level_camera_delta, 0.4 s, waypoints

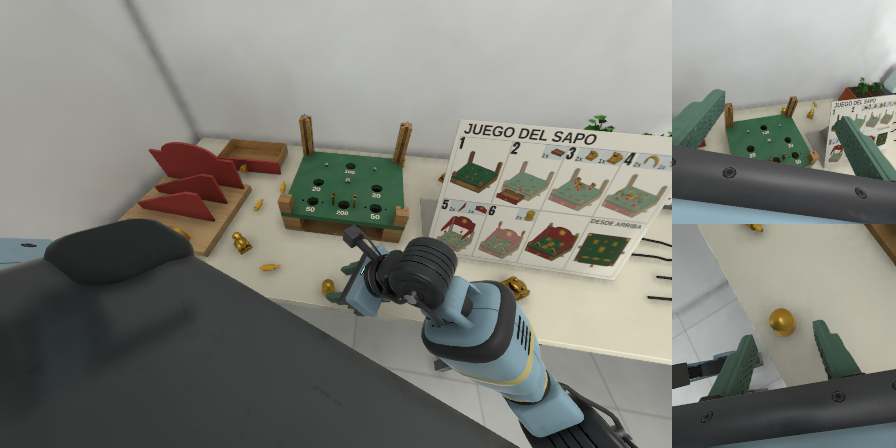R 9 439 190, -51 82 28, 47 0 88, 56. L -152 -34 281, 56 29 77, 81 -1 -58, 110. Base. Camera 502, 0 78 62, 100 0 0

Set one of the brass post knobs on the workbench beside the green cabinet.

R474538511500500500500 L500500500
